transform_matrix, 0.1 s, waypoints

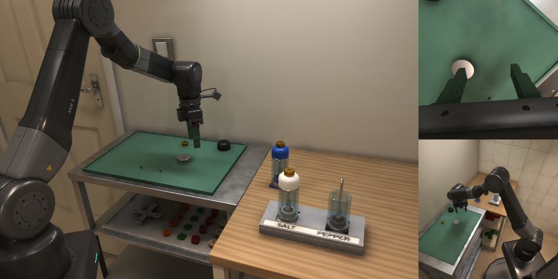R 481 406 106, 0 0 -100, 9 -100 0, 64. Base. Camera 364 -651 603, 14 89 -43, 98 -19 -7
matrix: 0.996 0.095 0.000 0.481 0.095 -0.996 -0.005 0.406 -0.001 0.005 -1.000 0.106; gripper: 0.064
base: 0.000 0.000 0.000

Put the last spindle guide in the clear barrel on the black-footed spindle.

matrix: 0.994 0.107 -0.002 0.451 0.107 -0.994 -0.005 0.449 -0.003 0.004 -1.000 0.065
